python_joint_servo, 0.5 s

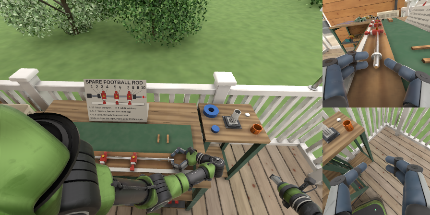R joints 27 -11 132 46 -85 75, 500 -330 185, 68 -22 -70, -31 -95 0, 42, tips 0 -30 145, 12 29 147, -12 29 146. L joints -37 20 57 -66 -109 -160, 425 152 52, -48 85 -21, 87 44 -22, 32, tips 0 25 129, 12 -24 131, -12 -24 131. Torso joints 630. Base. Head 29 47. Camera 101 37 837, 60 33 -73, 48 -88 0
right.servo_j([0.476, -0.193, 2.308, 0.811, -1.482, 1.305])
right.gripper.move(0.042)
right.move_thumb(0.000, -0.030, 0.145)
right.move_index(0.012, 0.029, 0.147)
right.move_middle(-0.012, 0.029, 0.146)
left.servo_j([-0.639, 0.342, 0.993, -1.149, -1.896, -2.795])
left.gripper.move(0.032)
left.move_thumb(0.000, 0.025, 0.129)
left.move_index(0.012, -0.024, 0.131)
left.move_middle(-0.012, -0.024, 0.131)
torso.move(0.630)
base.move(0.000, 0.000, 0.000)
head.move(0.498, 0.819)

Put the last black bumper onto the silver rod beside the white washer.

right.gripper.move(0.043)
right.move_index(0.012, 0.029, 0.146)
left.servo_j([-0.603, 0.234, 1.423, -1.115, -1.885, -2.779])
left.move_thumb(0.000, 0.025, 0.130)
